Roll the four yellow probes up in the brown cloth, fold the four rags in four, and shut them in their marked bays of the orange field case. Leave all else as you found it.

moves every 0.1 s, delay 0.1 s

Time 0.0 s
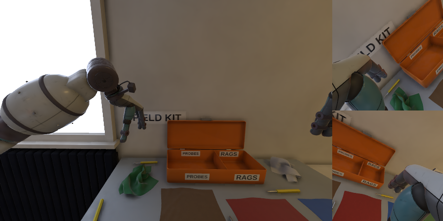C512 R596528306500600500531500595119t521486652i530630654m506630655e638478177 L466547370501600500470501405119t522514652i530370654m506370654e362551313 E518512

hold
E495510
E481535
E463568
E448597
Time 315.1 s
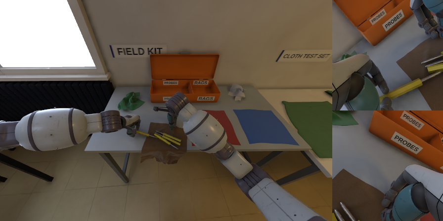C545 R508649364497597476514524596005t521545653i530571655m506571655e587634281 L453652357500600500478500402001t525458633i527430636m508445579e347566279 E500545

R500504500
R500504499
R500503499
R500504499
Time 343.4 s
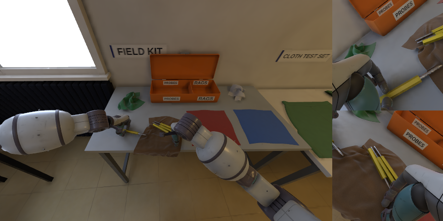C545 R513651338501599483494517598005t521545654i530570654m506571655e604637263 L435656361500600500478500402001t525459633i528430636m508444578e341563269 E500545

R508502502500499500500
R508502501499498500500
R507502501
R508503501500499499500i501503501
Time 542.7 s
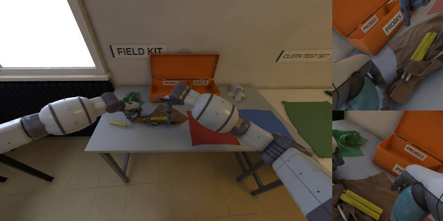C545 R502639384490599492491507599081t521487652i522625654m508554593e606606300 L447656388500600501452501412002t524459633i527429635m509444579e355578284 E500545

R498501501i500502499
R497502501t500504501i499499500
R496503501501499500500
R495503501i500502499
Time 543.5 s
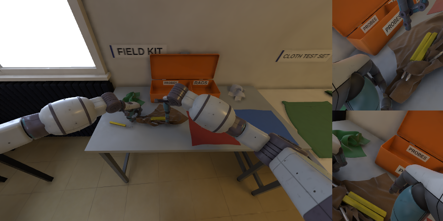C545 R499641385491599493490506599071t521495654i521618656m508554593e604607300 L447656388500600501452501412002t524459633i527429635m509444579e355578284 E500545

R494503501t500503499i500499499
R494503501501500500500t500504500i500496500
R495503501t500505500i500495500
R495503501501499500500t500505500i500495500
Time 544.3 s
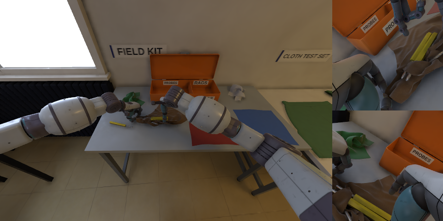C545 R494643385491599495489504599058t521504653i522612655m508554593e600608301 L447656388500600501452501412002t524459633i527429635m509444579e355578284 E500545

R495503501501499500500t500504500i500496500
R495502502501499500500t500505500i500495500
R494503502t500506498i500495499
R494504501t500504498i500495496
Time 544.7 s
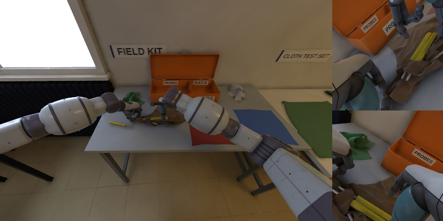C545 R492644386490599496488502599049t521510653i522606655m508554593e599609301 L447656388500600501452501412002t524459633i527429635m509444579e355578284 E500545

R494503501501499500500t500505493i500495492
R495503501t501505491i501495490
R495503501t502507487i501496492e499499502
R495504501501500500500t502505490i502496492
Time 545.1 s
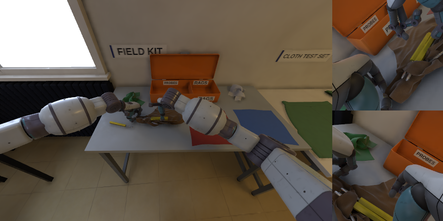C545 R490646387490599497487502599037t522518645i522597645m508554593e597610301 L447656388500600501452501412002t524459633i527429635m509444579e355578284 E500545

R496503501t501505491i502496492
R496503501501499500500t500505495i501496494
R497501501t500501500i499500500
R498501501t500502500i500497500m500500499
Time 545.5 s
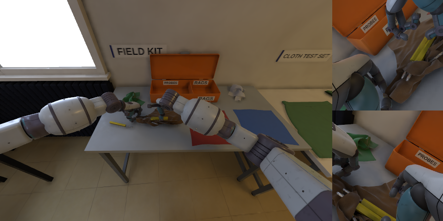C545 R488647387490600498486500599028t524525634i524592636m508554593e596610302 L447656388500600501452501412002t524459633i527429635m509444579e355578284 E500545

Rt500499499i500498499m500500501
Rt500499501i500500499m500500501
Rt500503500i500497499m500500498
Rt500501499i500499499m500501500
Rt500503498i500498499m500501500
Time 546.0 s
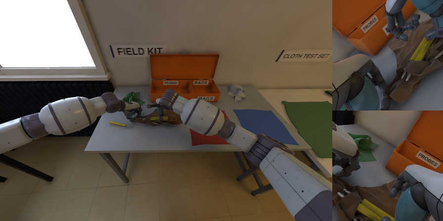C545 R488647387490600498486500599027t524525635i525591636m508554593e596610302 L447656388500600501452501412002t524459633i527429635m509444579e355578284 E500545

Rt501507497i501494498m500500497
R500501500t500500499i500501500m500500501
R501501499t500498500
R502502499500501499500m500500502
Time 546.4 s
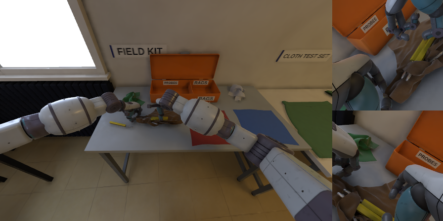C545 R488647387490600498486500599020t524530632i525586634m508555591e596610302 L447656388500600501452501412002t524459633i527429635m509444579e355578284 E500545

R504503498500502499500i500501500
R505504498500502498500t500501500i500499500
R507504497500503498500t500503500i500497500m500500498
R508504497500503497500t500500501i500499500m500499500
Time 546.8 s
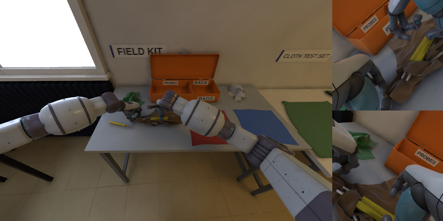C545 R489648386492600499488500599025t524527633i525590635m508555593e596611301 L447656388500600501452501412002t524459633i527429635m509444579e355578284 E500545

R508505497500503497500t500500501m500500501
R508505497501503497500i500500501m500500501
R508506496501503497500i500499500
R508505496500503497500t500501499
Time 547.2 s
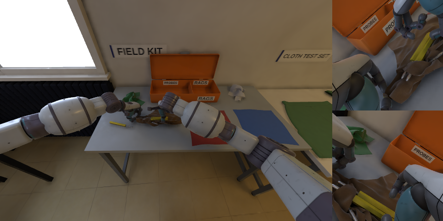C545 R493650385495600499492500600023t524528634i525588635m508554593e597611300 L447656388500600501452501412002t524459633i527429635m509444579e355578284 E500545

R506505497500502497500
R505504498500502498500
R504503498
R502501499500501499500
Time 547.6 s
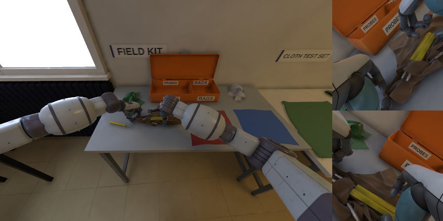C545 R496652384499600500496500600021t524529633i525587635m508554593e598612299 L447656388500600501452501412002t524459633i527429635m509444579e355578284 E500545

hold
hold
R500500501
hold
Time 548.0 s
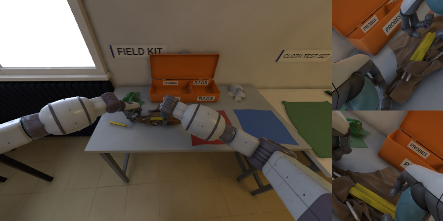C545 R496652384500600500497500600021t524529633i525587635m508554593e598612299 L447656388500600501452501412002t524459633i527429635m509444579e355578284 E500545

hold
R500501500
R500502500
R500503500
R500503500
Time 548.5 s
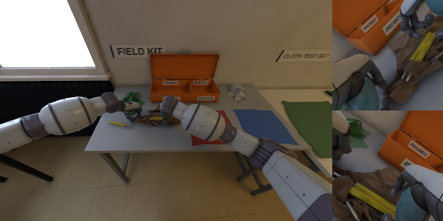C545 R496652384500600500497500600021t524529633i525587635m508554593e598612299 L447656388500600501452501412002t524459633i527429635m509444579e355578284 E500545

R500503500
R500503500
R500503501
R500503501
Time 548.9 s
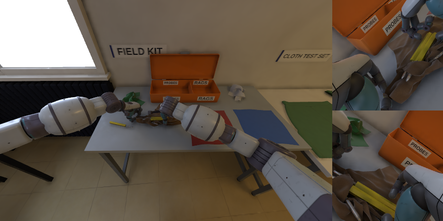C545 R496654384500600500497500600021t524529633i525587635m508554593e598613299 L447656388500600501452501412002t524459633i527429635m509444579e355578284 E500545

R500503500
R500503500e502497501
R501503500e502497501
R501502501
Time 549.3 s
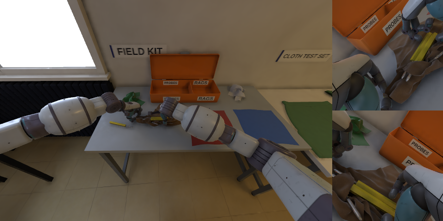C545 R496655384500600500497500600021t524529633i525587635m508554593e598613299 L447656388500600501452501412002t524459633i527429635m509444579e355578284 E500545

R500504499t500500501
R500503500
R500503500
R500503501
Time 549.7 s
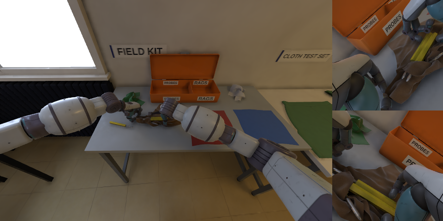C545 R496656384500600500497500600021t524529634i525587635m508554593e598613298 L447656388500600501452501412002t524459633i527429635m509444579e355578284 E500545

R500500500 L500500500
hold
hold
hold
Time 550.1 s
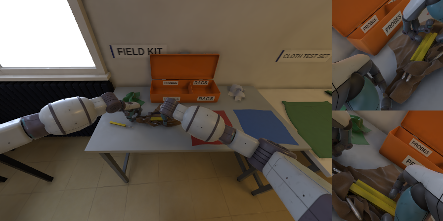C545 R496656384500600500497500600021t524529634i525587635m508554593e598613298 L447656388500600501452501412002t524459633i527429635m509444579e355578284 E500545

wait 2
Rt500500499
hold
R500499500
hold
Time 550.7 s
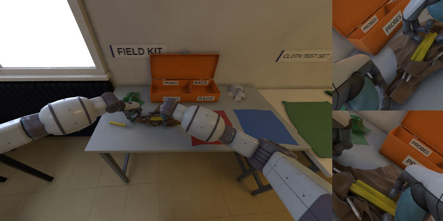C545 R496656384500600500497500600021t524529633i525587635m508554593e598613298 L447656388500600501452501412002t524459633i527429635m509444579e355578284 E500545

hold
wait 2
Rt500504500i500496500
hold
Ri501495500
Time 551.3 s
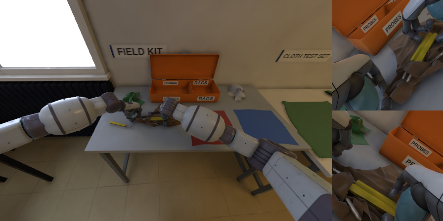C545 R496656384500600500497500600020t524530633i525586635m508554593e598613298 L447656388500600501452501412002t524459633i527429635m509444579e355578284 E500545

Rt500502500i501495500
Rt500502500i501495500
Rt500498500i500499500
Rt500502499i500498499m500500498
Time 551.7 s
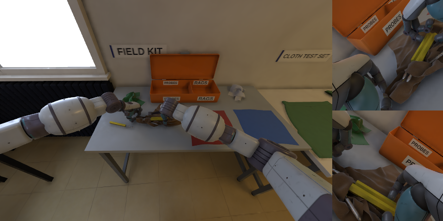C545 R496655384500600500497500600014t524533633i526581635m508554593e598613298 L447656388500600501452501412002t524459633i527429635m509444579e355578284 E500545

Rt500504499i500497499m500499496
Rt500504499
Ri500496499m500500496
Rt500503499m500500496
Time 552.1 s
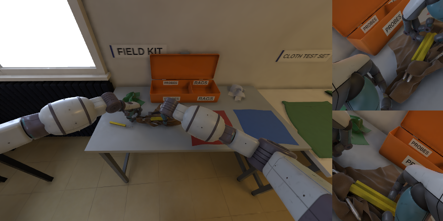C545 R496655384500600500497500600012t524534633i526580635m508554590e598613298 L447656388500600501452501412002t524459633i527429635m509444579e355578284 E500545

Rm500500496
Rm500500496
Rm500500496
Rm500501497
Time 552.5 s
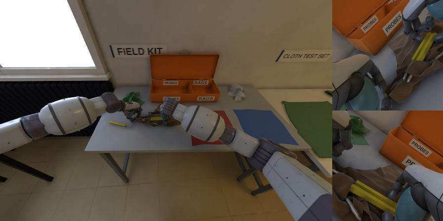C545 R496655384500600500497500600012t524534633i526580635m508554584e598613298 L447656388500600501452501412002t524459633i527429635m509444579e355578284 E500545

Rm500501498
hold
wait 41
R500500501
R501500501
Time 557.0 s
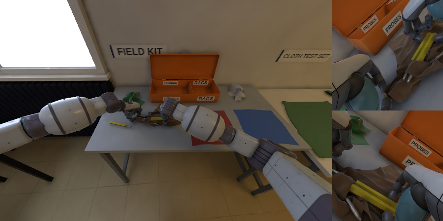C545 R497655384500600500497500600012t524534633i526580635m508555581e598613298 L447655388500600501452501412002t524459633i527429635m509444579e355578284 E500545

R502499500
R504499500
R505498500t500503499
R506499501
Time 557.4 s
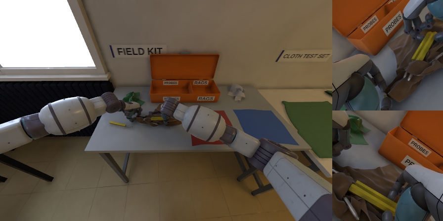C545 R498655384500600500497500600012t524534633i526580635m508555581e599612298 L447655388500600501452501412002t524459633i527429635m509444579e355578284 E500545

R506499501
R506500501i501495499
R506499500
R506500500
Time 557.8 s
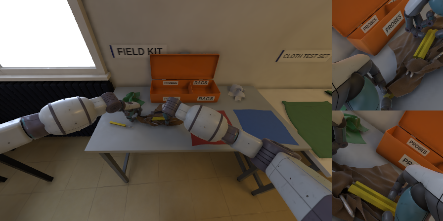C545 R500655384500600500497500600012t524534633i526580635m508555581e601612297 L447655388500600501452501412002t524459633i527429635m509444579e355578284 E500545

R507500501
R506500501
R506500501
R506500500
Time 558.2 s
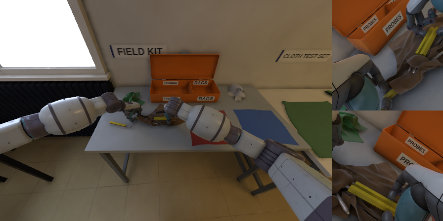C545 R502655384500600500497500600012t524534633i526580636m508555581e603612297 L447655388500600501452501412002t524459633i527429635m509444579e355578284 E500545

R506500500
R506500500
R506500501
R507500501500500499500
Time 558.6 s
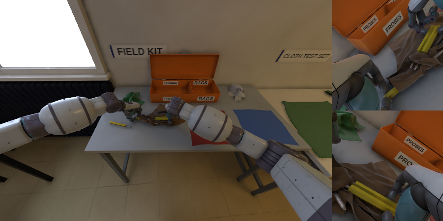C545 R505655384500600500497500600012t524534633i526580636m508555581e605611296 L447655388500600501452501412002t524459633i527429635m509444579e355578284 E500545

R506500500t500504499
R506500500
R506500500
R506499501
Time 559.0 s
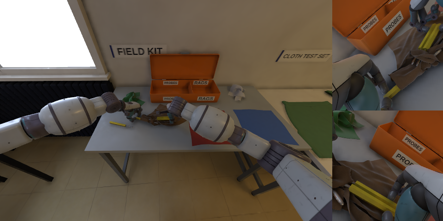C545 R507655385501600500497500600012t524534634i526580636m508555581e606611295 L447655388500600501452501412002t525459633i527429635m509444579e355578284 E500545

R506500501
R506500501
R506500500e507496499
R507499500
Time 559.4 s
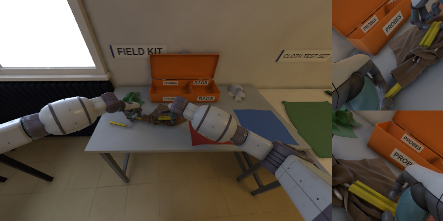C545 R510655385500600500497500600012t524534634i526580636m508555581e608611294 L447656388500600501452501412002t525459633i527429635m509444579e355578284 E500545

R507500501
R506500501
R505500500
R505500500
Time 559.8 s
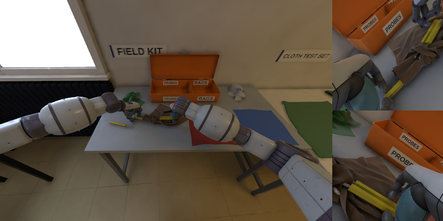C545 R512654385501600500497500600012t524534634i526580636m508555581e610609294 L447655388500600501452501412002t525459633i527429635m509444579e355578284 E500545

R504500500
R504500501
hold
hold
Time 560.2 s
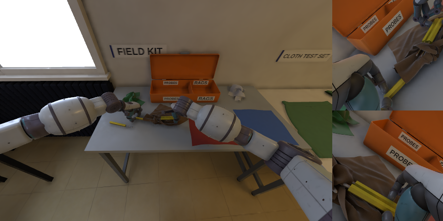C545 R514654385500600500497500600012t524534634i526580636m508555581e611609293 L447655388500600501452501412002t525459633i527429635m509444579e355578284 E500545

hold
hold
hold
hold
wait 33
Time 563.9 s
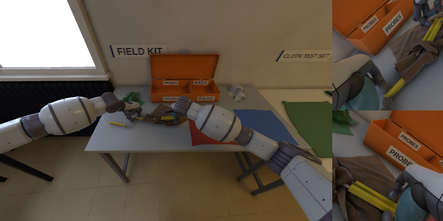C545 R514655385500600500497500600012t524534634i526580636m508555581e611609293 L447655388500600501452501412002t525459633i527429635m509444579e355578284 E500545

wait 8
L498500501
L497500501
L495500502
L494500502
L494500502500499500500
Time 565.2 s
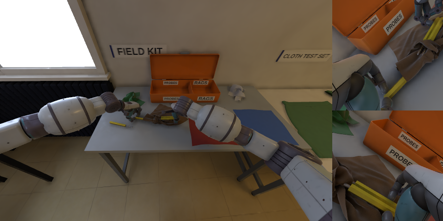C545 R514655385500600500497500600012t524534634i526580636m508555581e611609293 L446655388500600501452501412002t525459633i527429635m509444579e355578283 E500545

L494500502
L495500502
L494500502
L494500502
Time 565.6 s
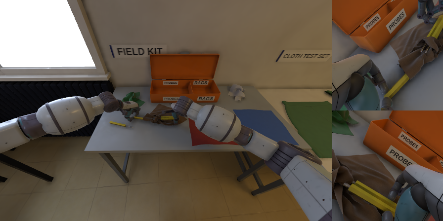C545 R514654385500600500497500600012t524534634i526580636m508555581e611609293 L443655389500600501453501412002t525459633i527429635m509444579e354578283 E500545

L494500502
L494500502
L494500502500499500500
L494500503
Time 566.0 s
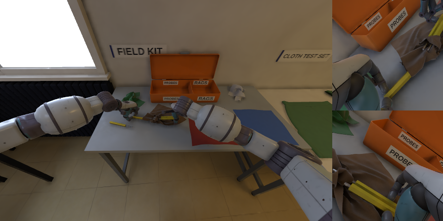C545 R514655385501600500497500600012t525534634i526579636m508555581e611609293 L441655390500600501453501412002t525459633i527429635m509444579e354577282 E500545

L494500502
L494500502
L494500502
L494500502
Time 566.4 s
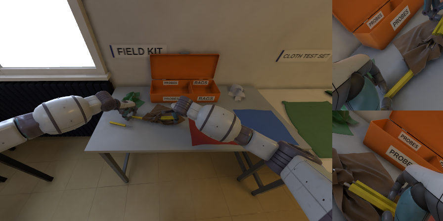C545 R514654385500600500497500600012t525534634i526579636m508555581e611609293 L439655391500600501454501411002t524459633i527429635m509444579e353577282 E500545

L494499502
L494499502499499500500
L494500502
L496500502
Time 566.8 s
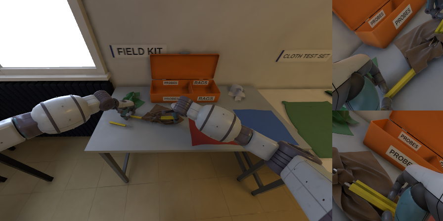C545 R514654385501600500497500600012t525534634i526579636m508555581e611609293 L436655391500600500455500411002t524459633i527429635m509444579e353576281 E500545

L497500501
hold
hold
hold
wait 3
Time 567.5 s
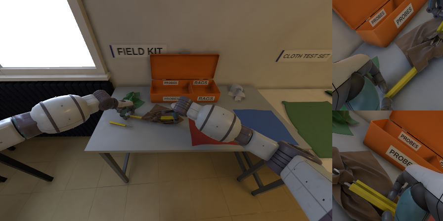C545 R514655385501600500497500600012t525534634i526579636m508555581e611609293 L435655392500600500455500411002t524459633i527429635m509444579e353576281 E500545

hold
hold
hold
hold
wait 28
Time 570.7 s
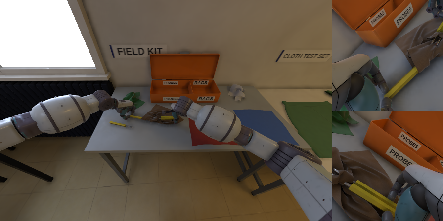C545 R514655385500600500497500600012t524534634i526579636m508555581e611609293 L435655392500600500455500411002t524459633i527429635m509444579e353576281 E500545

L499500500
L498500500
L496500501
L495500501
L494500501500499500500
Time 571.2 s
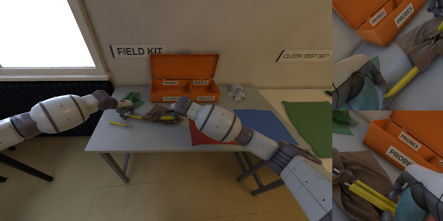C545 R514655385500600500497500600012t524534634i526579636m508555581e611609293 L434655392500600500455500411002t524459633i527429635m509444579e352576281 E500545

L494500501
L494500501
L494500502
L494500502501499501500
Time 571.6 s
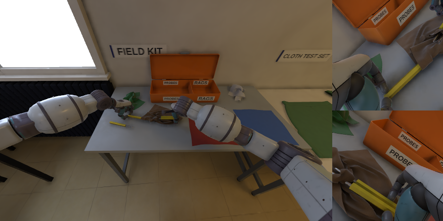C545 R514655385501600500497500600012t525534634i526579636m508555581e611609293 L431655393500600500455500410002t524459633i527429635m509444579e352576280 E500545

L494500501
L494500501500499500500
L494500501
L493500501e498495499
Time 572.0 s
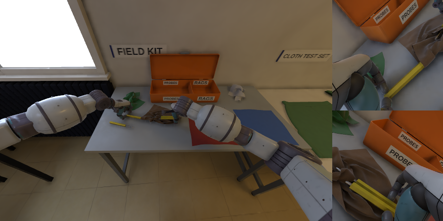C545 R514654385501600500497500600012t525534634i526579636m508555581e611609293 L429655393500600500457500410002t524459633i527429635m509444579e351576280 E500545

L493500501
L493499502500499500500
L493501501
L493500501
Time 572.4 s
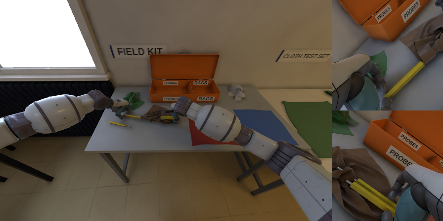C545 R514655385501600500497500600012t525534634i526579636m508555581e611609293 L427656394500600500457500410002t524459633i527429635m509444579e351575279 E500545

L493500501
L494500501500499500500
L494500501
L495499501
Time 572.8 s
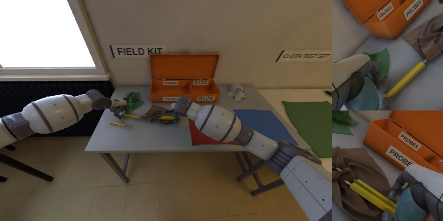C545 R514655385501600500497500600012t525534634i526579636m508555581e611609293 L424656394500600500458500409002t524459633i527429635m509444579e350574279 E500545

L494499502
L495500501500499500500
L496500501
L498500500
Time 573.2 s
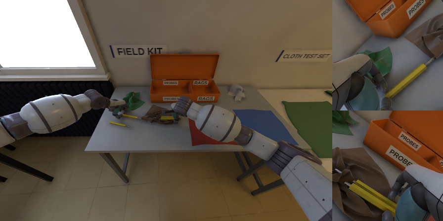C545 R514655385500600500497500600012t524534634i526579636m508555581e611609293 L422655395500600500459500409002t524459633i527429635m509444579e350574278 E500545

hold
L499500500
hold
hold
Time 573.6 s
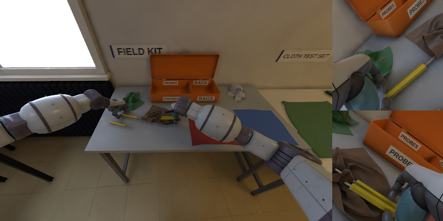C545 R514655385500600500497500600012t524534634i526579636m508555581e611609293 L421655395500600500459500409002t524459633i527429635m509444579e349574278 E500545

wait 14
L498500500
L497500500500499500500
L495500501
L494500501500499500500
L493500500501499500500
